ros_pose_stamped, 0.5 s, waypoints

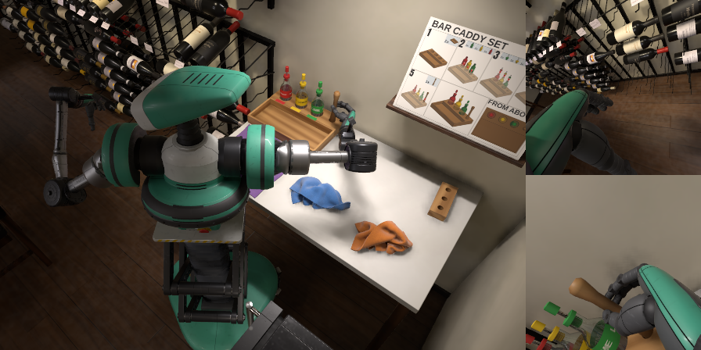R 560 -503 130, 80 60 2, 60 -80 -1, 13, tips 15 35 124, 24 62 125, 7 62 125, -11 43 56, -22 42 51. L 384 456 203, 0 0 -100, -100 0 0, 96, tips 15 12 123, 21 -106 124, 4 -106 125, -13 -107 122, -28 -104 102. Base. Camera -704 -238 1169, 64 3 -77, 3 -100 -1
right_pose: {position: {x: 0.5600, y: -0.5031, z: 0.1304}, orientation: {x: -0.667, y: -0.218, z: -0.676, w: 0.226}}
right_gripper: {position: 0.0126}
right_thumb: {thumb_x: 0.0152, thumb_y: 0.0345, thumb_z: 0.1242}
right_index: {index_x: 0.0237, index_y: 0.0621, index_z: 0.1253}
right_middle: {middle_x: 0.0069, middle_y: 0.0622, middle_z: 0.1247}
right_ring: {ring_x: -0.0106, ring_y: 0.0432, ring_z: 0.0561}
right_little: {little_x: -0.0223, little_y: 0.0416, little_z: 0.0506}
left_pose: {position: {x: 0.3838, y: 0.4558, z: 0.2027}, orientation: {x: 0.707, y: -0.707, z: 0.000, w: 0.000}}
left_gripper: {position: 0.0960}
left_thumb: {thumb_x: 0.0150, thumb_y: 0.0120, thumb_z: 0.1231}
left_index: {index_x: 0.0211, index_y: -0.1057, index_z: 0.1242}
left_middle: {middle_x: 0.0040, middle_y: -0.1062, middle_z: 0.1253}
left_ring: {ring_x: -0.0126, ring_y: -0.1069, ring_z: 0.1215}
left_little: {little_x: -0.0282, little_y: -0.1044, little_z: 0.1022}
base: {forward: 0.0000, left: 0.0000, turn_left: 0.000}

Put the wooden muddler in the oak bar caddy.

right_pose: {position: {x: 0.5598, y: -0.5028, z: 0.1282}, orientation: {x: -0.669, y: -0.217, z: -0.674, w: 0.227}}
right_gripper: {position: 0.0163}
right_thumb: {thumb_x: 0.0155, thumb_y: 0.0324, thumb_z: 0.1244}
right_index: {index_x: 0.0242, index_y: 0.0646, index_z: 0.1254}
right_middle: {middle_x: 0.0069, middle_y: 0.0648, middle_z: 0.1250}
right_ring: {ring_x: -0.0108, ring_y: 0.0434, ring_z: 0.0560}
right_little: {little_x: -0.0219, little_y: 0.0416, little_z: 0.0506}
left_pose: {position: {x: 0.3840, y: 0.4557, z: 0.2026}, orientation: {x: 0.707, y: -0.707, z: 0.000, w: 0.000}}
